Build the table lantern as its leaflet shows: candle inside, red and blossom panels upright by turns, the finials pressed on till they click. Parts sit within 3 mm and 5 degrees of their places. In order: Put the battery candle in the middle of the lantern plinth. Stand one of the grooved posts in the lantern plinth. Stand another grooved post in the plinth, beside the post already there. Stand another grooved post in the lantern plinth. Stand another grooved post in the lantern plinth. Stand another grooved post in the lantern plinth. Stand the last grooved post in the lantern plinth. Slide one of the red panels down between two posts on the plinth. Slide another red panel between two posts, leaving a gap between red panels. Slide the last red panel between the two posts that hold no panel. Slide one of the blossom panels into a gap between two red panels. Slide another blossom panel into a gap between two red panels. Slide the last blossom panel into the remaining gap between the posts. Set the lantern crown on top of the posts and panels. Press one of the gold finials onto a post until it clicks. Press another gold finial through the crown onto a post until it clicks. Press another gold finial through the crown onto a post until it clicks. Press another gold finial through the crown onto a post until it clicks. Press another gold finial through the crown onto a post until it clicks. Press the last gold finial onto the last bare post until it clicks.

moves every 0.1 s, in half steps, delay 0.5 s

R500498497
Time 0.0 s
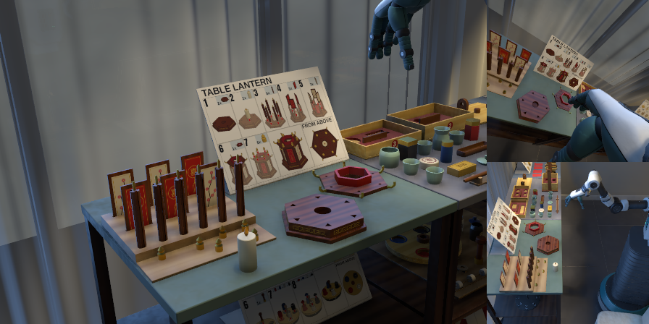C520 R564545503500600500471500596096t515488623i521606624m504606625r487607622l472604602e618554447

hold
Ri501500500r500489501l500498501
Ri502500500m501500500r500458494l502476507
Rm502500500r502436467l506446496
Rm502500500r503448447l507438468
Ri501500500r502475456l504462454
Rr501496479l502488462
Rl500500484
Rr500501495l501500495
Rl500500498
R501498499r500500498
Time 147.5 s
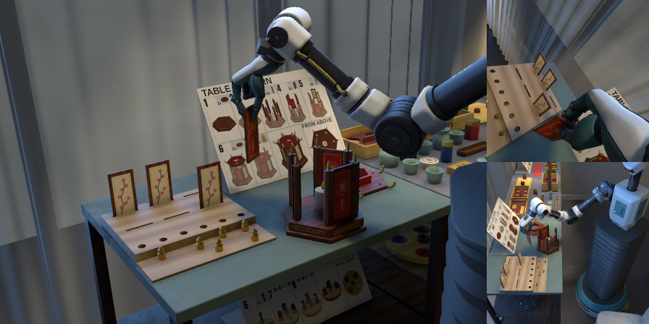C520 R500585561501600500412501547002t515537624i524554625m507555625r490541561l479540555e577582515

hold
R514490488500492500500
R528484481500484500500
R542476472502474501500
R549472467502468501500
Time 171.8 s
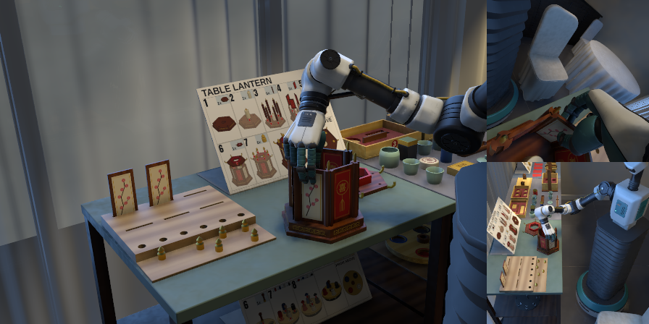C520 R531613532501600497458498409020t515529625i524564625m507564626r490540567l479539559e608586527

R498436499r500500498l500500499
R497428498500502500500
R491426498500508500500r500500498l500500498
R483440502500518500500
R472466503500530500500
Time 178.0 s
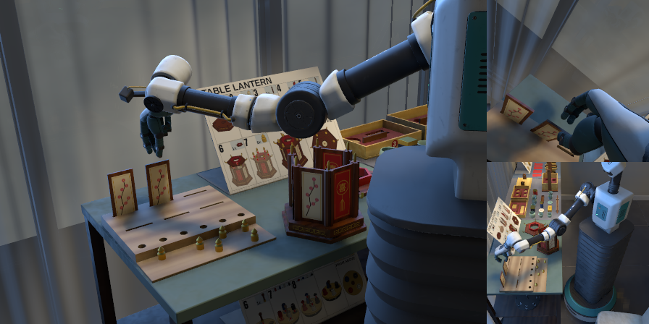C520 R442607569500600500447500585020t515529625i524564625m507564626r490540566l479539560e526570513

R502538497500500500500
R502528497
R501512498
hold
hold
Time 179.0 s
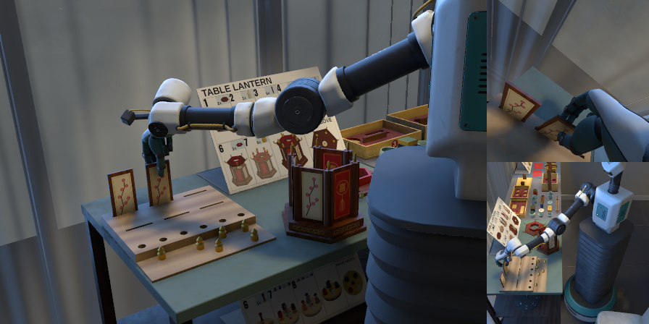C520 R441620571500600500448500585020t515529625i524564625m507564626r490540566l479539560e526569514

Ri500495500m500494500
Rt500505500i500493500m500494500
Rt500505500i500493500m500494500
Rt500505500i500494500m500494500
Rt500501499i500496499m500498499
Rt500505498m499497498r500500499l500500498
R502488497i499498499m499498498r500500497l500500497
R502474497t501507498i499498499m500497499
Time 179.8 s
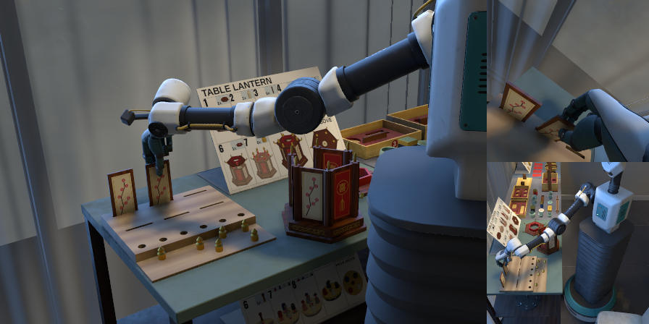C520 R441620571500600500448500585006t515536625i524558626m507556626r490540566l479539560e526568514

R502460497i499497499m500497499r500500497l501501498
R502454497
R502450497r500501498l500501498
R501454498
R501466498
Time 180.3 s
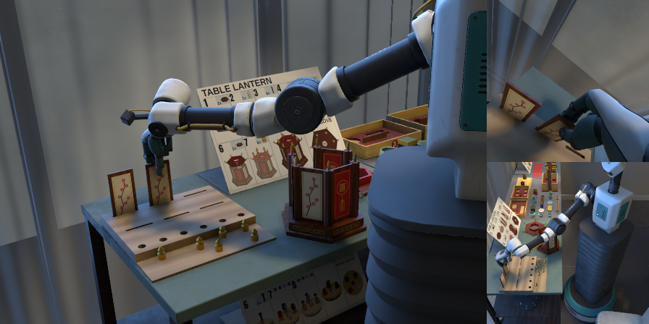C520 R441619571500600500448500585002t515537624i524554626m506554626r490540564l478539558e526569514

R501480498
hold
R502496497
hold
B499500500
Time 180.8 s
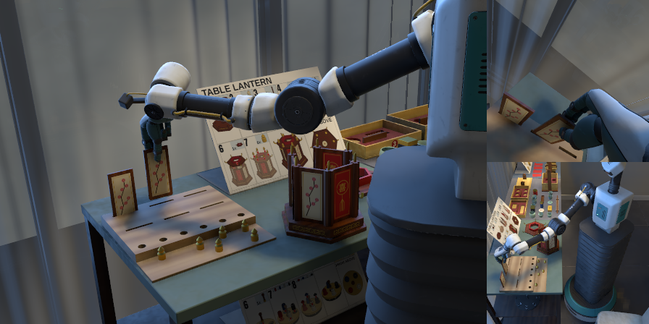C520 R441609571500600500448500585002t515537624i524554626m506554626r490541561l478540555e526568514

B492502495
B479504488
B465507479
B453510472
B444513467
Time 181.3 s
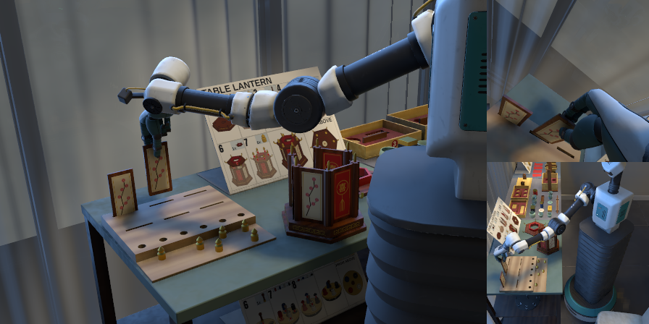C520 R441609571500600500448500585002t515537624i524554626m506554626r490541561l478540555e526568514

B439513465
B440513465
B447512468
B456510473
B469507481
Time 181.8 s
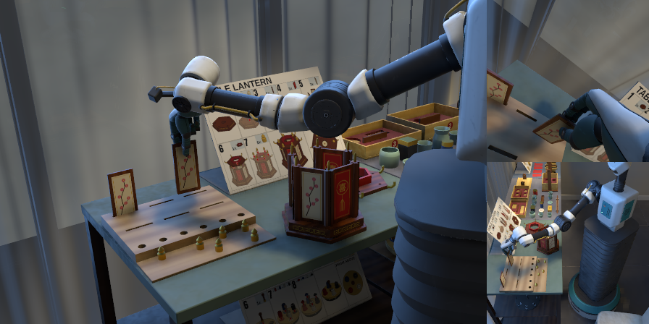C520 R467608572500600500454500589002t515537624i524554626m506554626r490541561l478540555e548569508

B484504490
hold
hold
hold
hold
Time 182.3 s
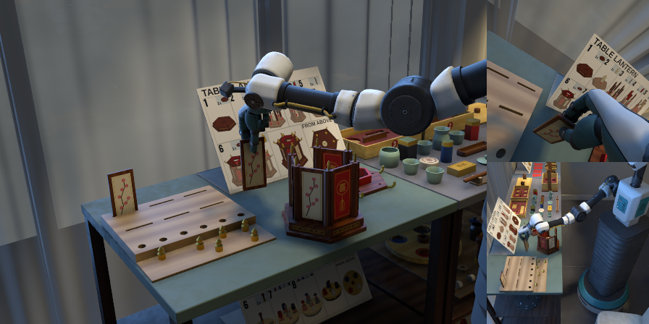C520 R504608569500600500464500593002t515537624i524554626m506554626r490541561l478540555e576567499

hold
hold
hold
hold
hold
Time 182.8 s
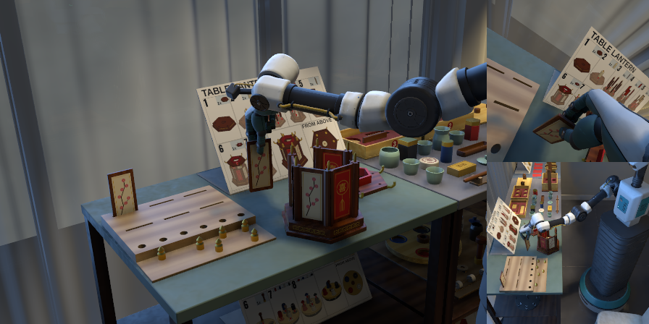C520 R504609570500600500464500593002t515537624i524554626m506554626r490541561l478540555e577567498

R501496498
hold
R508480493500496500500
R515462490500490500500
R525432486502482501500
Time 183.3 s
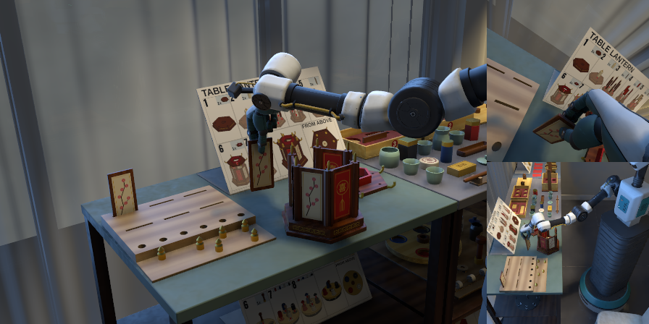C520 R504609570500600500464500593002t515537624i524554626m506554626r490541561l478540555e577568498

R534410482502476501500
R541394478502472501500
R543390478500470500500
R549392476500468500500
R551398475500464500500
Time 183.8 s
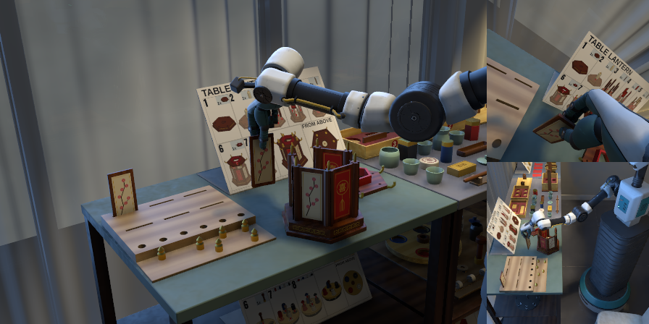C520 R507600568500600500457500590002t515537624i524554626m506554626r490541561l478540555e579571498

R557416473500460500500
R558436472500458500500
R560460472500458500500
R558476472500460500500
R560488472500460500500t500506498i500498499m500496498r500500499
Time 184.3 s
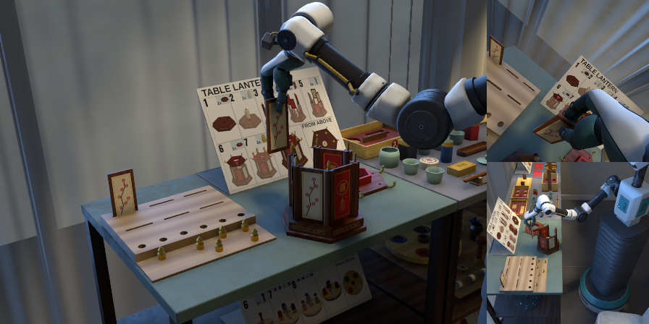C520 R517578564499600501437498578002t515537624i524554626m506554626r490541561l478540555e583574501

R559494470500458500500
R558498472499458502500
R558500472499458502500
R560502472499460502500
R558504472500460500500
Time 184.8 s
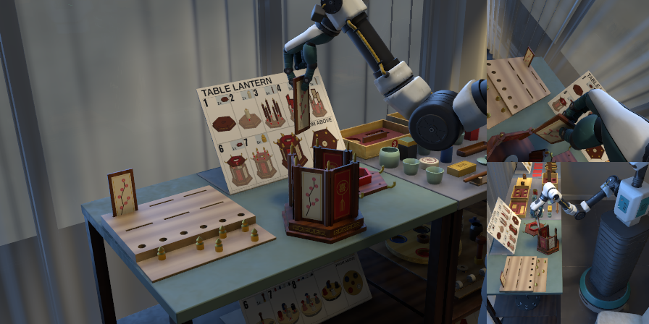C520 R533569557498600502413497548002t515537624i524554626m507554626r490541561l478540555e593579509

R558506472500460500500
R555508472499460502500
R544514476499468502500
R532524483497478501500
R515522488497488501500
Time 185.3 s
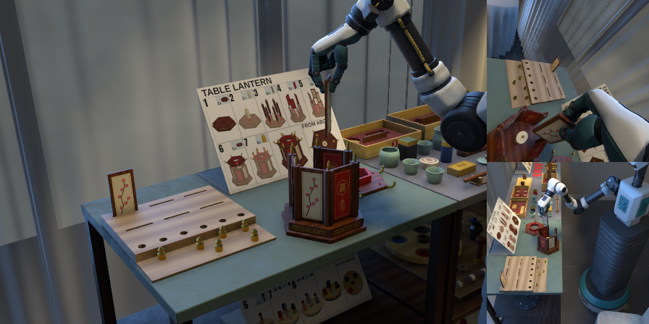C520 R547570551496600502401496516002t515537624i524554625m507554626r490541560l478540555e615582521

hold
hold
hold
hold
hold
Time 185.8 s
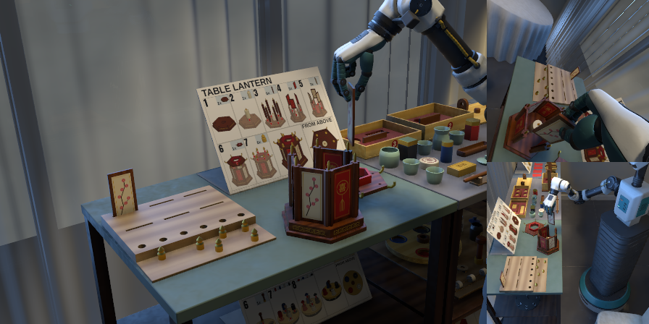C520 R556574547495600501400496495002t515537624i524554625m507554626r490541560l478540555e639578530

R500508500502498501500
R500520500
R501526498502498501500
R501524498
R499514497502500501500
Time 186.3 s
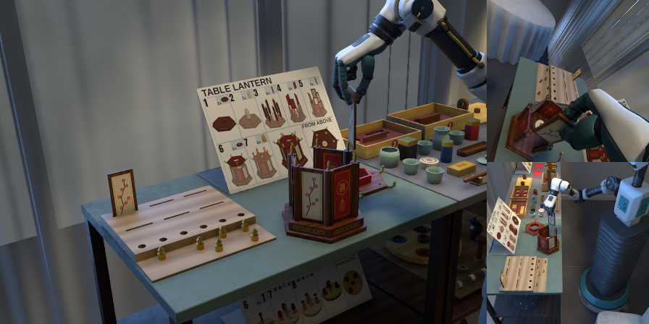C520 R555575547495600501400495495002t515537624i524554625m507554626r490541560l478540555e639578530

hold
hold
hold
hold
R499502497
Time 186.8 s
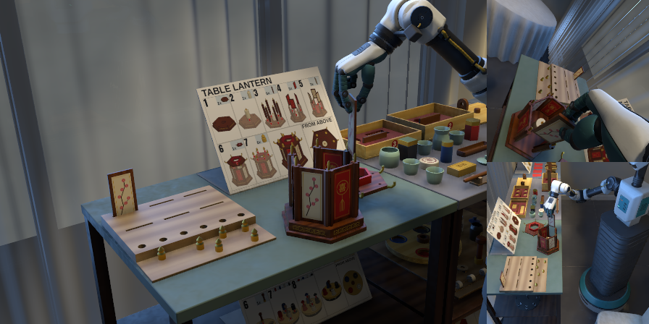C520 R555580547494600502400495494002t515537624i524554625m507554626r490541560l478540555e642580529

R500506496
R500506496
hold
R499498497
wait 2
R499518497
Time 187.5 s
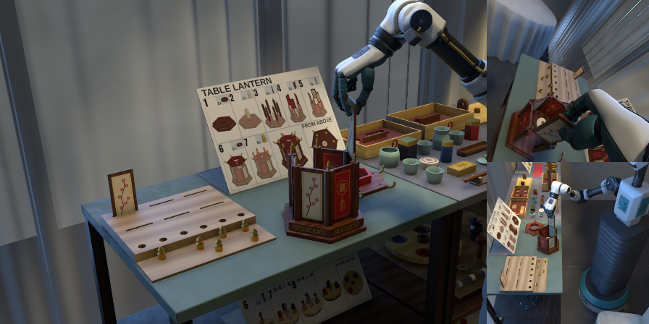C520 R555581547494600502400494494002t515537624i524554625m507554626r490541560l478540555e643581528

R499540497
R499564497
R499572497
R499580497
R499580497
R501578498
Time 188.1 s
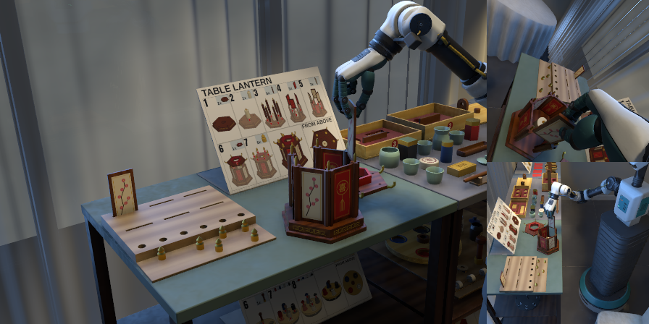C520 R555586547494600502400495494002t515537624i524554625m507554626r490541560l478540555e644583527

R501572498
R501556498
R499538497
R499516497
R499504497
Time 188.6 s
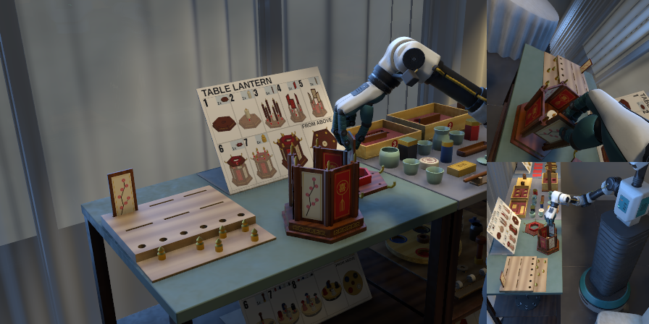C520 R555607547494600502400495494002t515537624i524554625m507554626r490541560l478540555e647591518

hold
Rt501506499m499496498
hold
Rt501503499i500499500m500498499
Rt500500499i500499500m501500500
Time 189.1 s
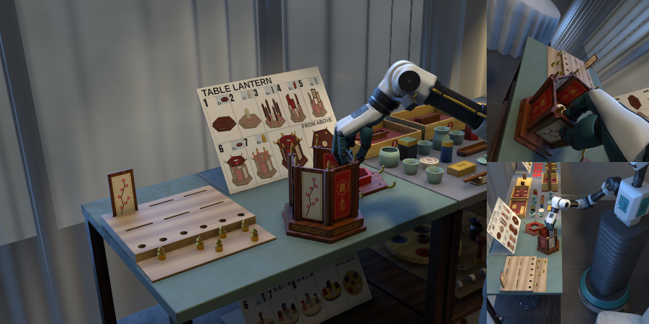C520 R555614547494600502400494494002t515537624i524554626m507554626r490541560l478540554e648594514

Rt500498500i500502500m500502500
Rt500496500i500505500m500504500
Rt500491500i501508499m500512500r500500501l500500501
Rt500493500i500508500m500509500r500499503l500500502
Rt500496500i499506500r500498503l500500503
Ri499503500r500499503
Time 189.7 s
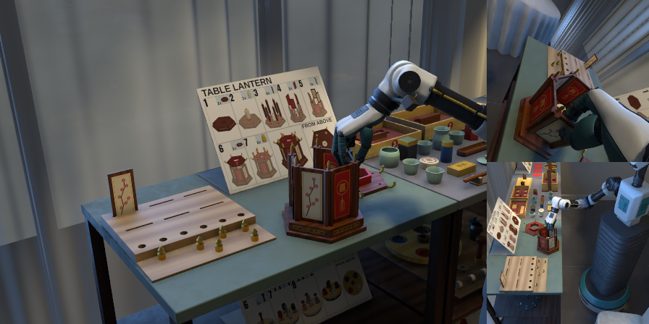C520 R555614547494600503400494494004t515536624i524555626m507554626r490541560l478540554e648594514

Rr500500502l501499504
R499502497r500501503l501499504
R499492497r500500502l501500505
R499474497r500500501l501500506
R499452497l501499505
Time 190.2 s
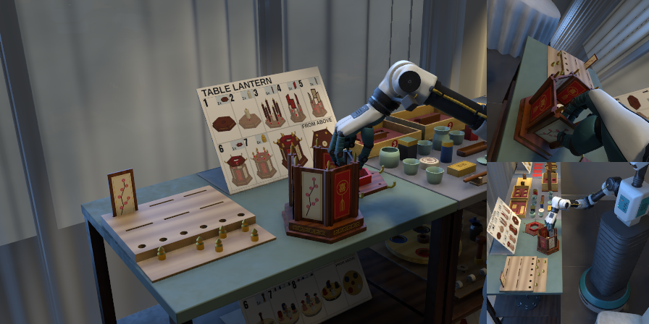C520 R555613547494600503400494494021t515529624i524564625m507564626r490540564l478540556e648594514

R499434497l500499500
R499430502498504499500
R495430509498510499500l500501497
R492442520498520499500l500500498
R488460532500530500500
R484478539500538500500l500500499
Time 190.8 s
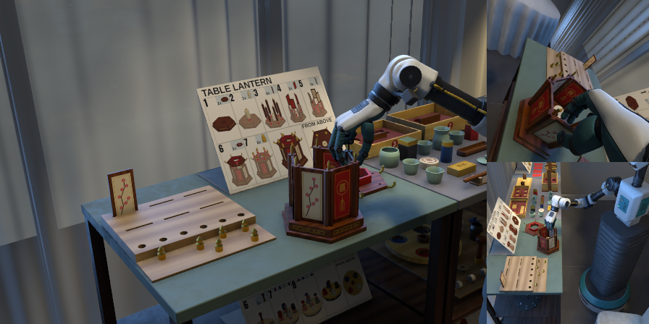C520 R555608547494600502400494494021t515529624i524564625m507564626r490540566l479539563e647591518

R483486541498540499500
R483488541498540499500
R483488541501540498500
R485490542501540498500
R485492542501540498500
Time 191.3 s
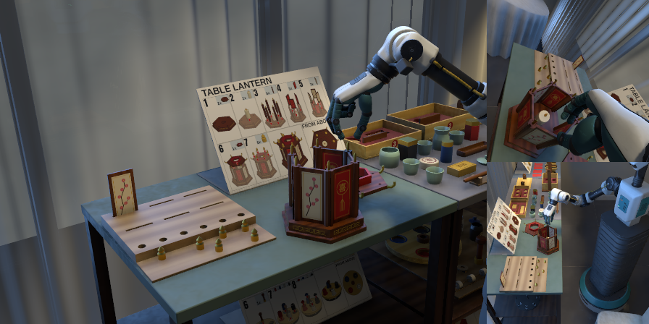C520 R553594553495600502401495513021t515529624i524564625m507564626r490540566l479539560e641589521

R485494542500540500500
R485494542500540500500
R486494540500540500500
R486496540501540498500
R486498540501540498500
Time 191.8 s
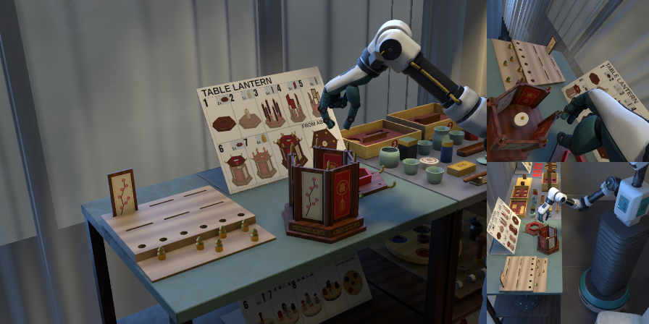C520 R550593564497600502411496545021t515529624i524564625m507564626r490540566l479539560e628590518

R485498542501540498500
R486500540500540500500
R485504542500540500500
R485512542498540499500
R486516540499540497500
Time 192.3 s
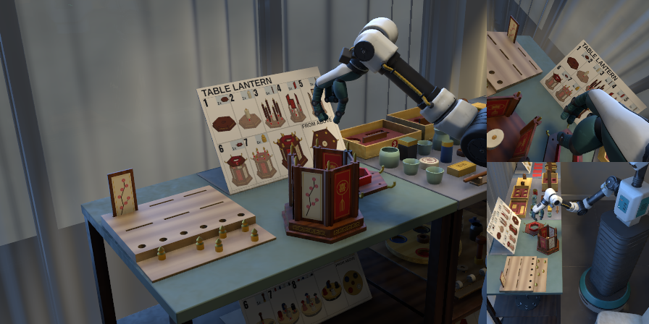C520 R546592574498600502429497570021t515529624i524564625m507564626r490540566l479539560e615589514

R486524540501540498500
R486528540500540500500
R486532540500538500500
R486532540500538500500
R488534532501532498500
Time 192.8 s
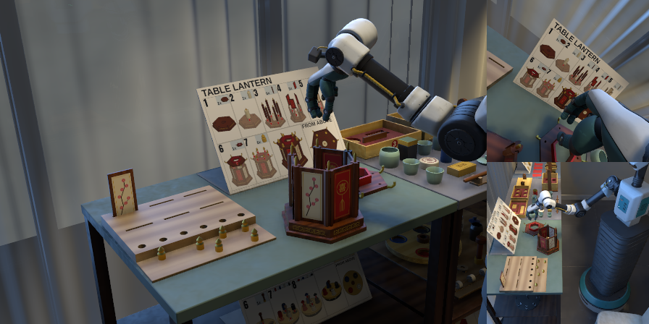C520 R542595586499600500460499592021t515529624i524564625m507564626r490540566l479539560e604583513

R492532523501526498500
R496524512502516501500
hold
R501500498
hold
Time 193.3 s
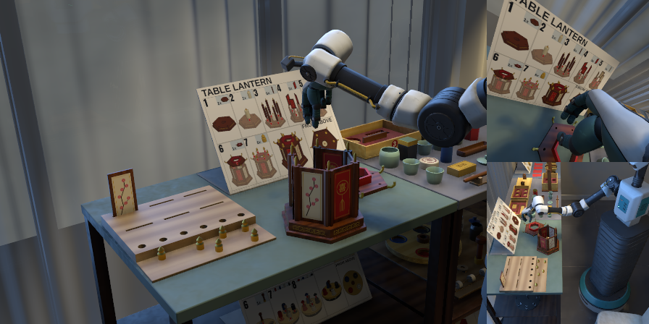C520 R539603596500600500489500599021t515529624i524564625m507564626r490540566l479539560e594574514

hold
B502499503
B507497513
B516494526
B525492540
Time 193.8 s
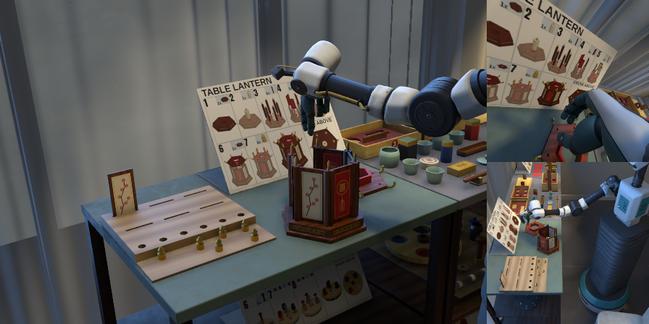C520 R538607598500600500498500600021t515529624i524564625m507564626r490540566l479539560e592572514

B532490552
R492504502499500497500 B538488563
B542486569
B545486574
B545486575
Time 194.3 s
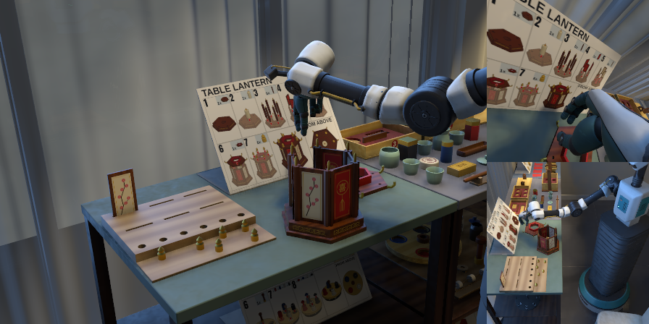C520 R527606597499600501493499600021t515529624i524564625m507564626r490540566l479539560e582572516

B544487573
B542487568
B537489560
R506492498 B531490550
B522493537
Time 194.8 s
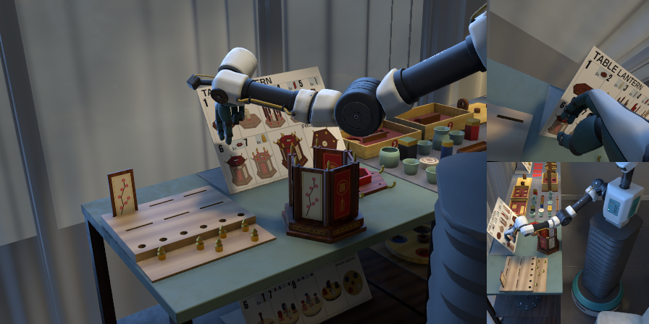C520 R466608583500600500467500594021t515529624i524564625m507564626r490540566l479539560e543572518

B514495524
hold
hold
hold
hold
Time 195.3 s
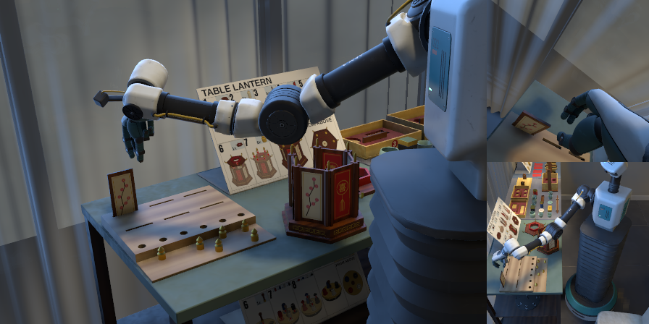C520 R423608560500600500449500586021t515529624i524564625m507564626r490540566l479539560e513573513

hold
hold
hold
hold
hold
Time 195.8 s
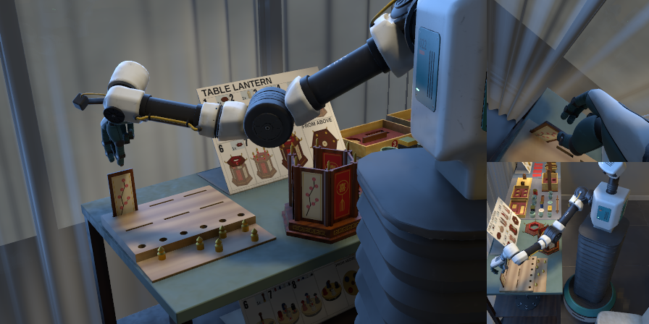C520 R421607558500600500447500585021t515529624i524564625m507564626r490540566l479539560e510572513

R506512499
R509532499
R509548499
R504548500
R503538498
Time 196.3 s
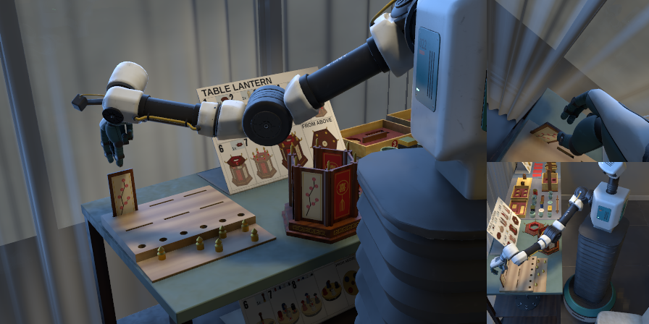C520 R420607558500600500447500585021t515529624i524564625m507564626r490540566l479539560e510572513

R503526498
hold
R503502498
hold
hold
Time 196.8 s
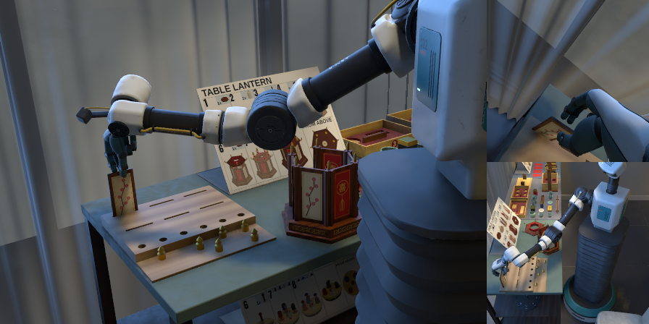C520 R421617558500600500447500585021t515529624i524564625m507564626r490540566l479539560e511575512

Rt500505500i500496500m499494499
hold
Rt500505500i500496500m500494500
Rt500505500i500496500m500496500
Rt500505500i500496500m500496500
Rt500505500i500495500m500495500
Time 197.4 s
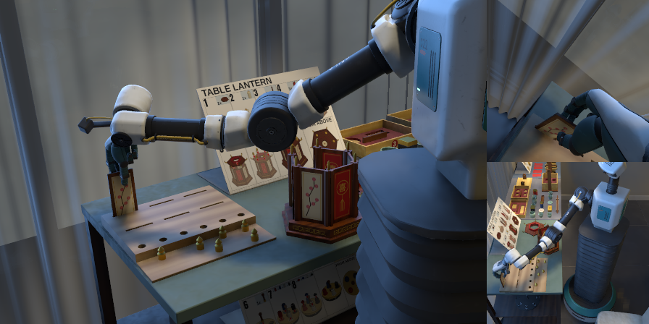C520 R421620558500600500447500585021t515529624i524564625m507564626r490540566l479539560e512575512

Rt500505500i500495500m500495500
Rt499500500i500495500m500501500
Ri500495500m500501499
Rt500507498i499499499m500497498
R503488498t501509498r500501498l500500498
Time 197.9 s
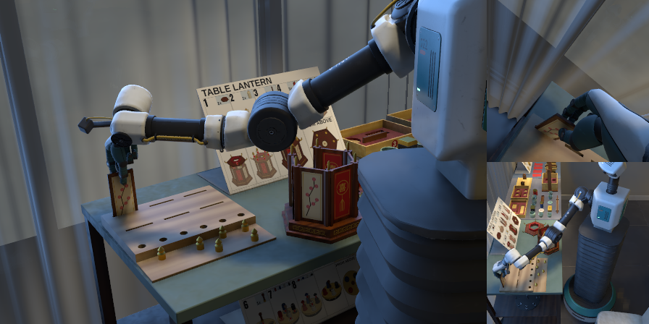C520 R421620558500600500447500585005t515537625i524558625m506556625r490540566l479539560e512575512

R503474498r500500497
R502460499t500506498i499498499r500500497l501500497
R503452498i499497499r500500497
R502450496m499496499l501501498
R502454496
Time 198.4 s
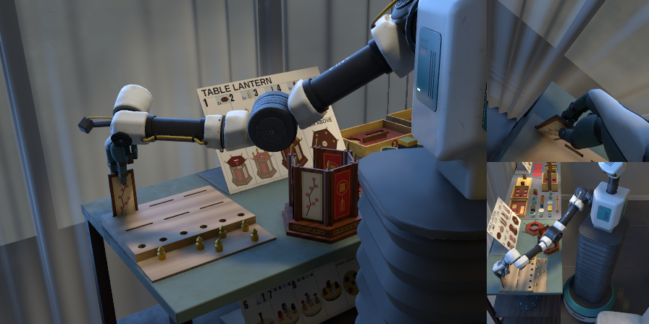C520 R421619558500600500447500585002t515538625i524555626m506555625r490540565l478539559e512575512

R502466499
R502480499
hold
hold
hold
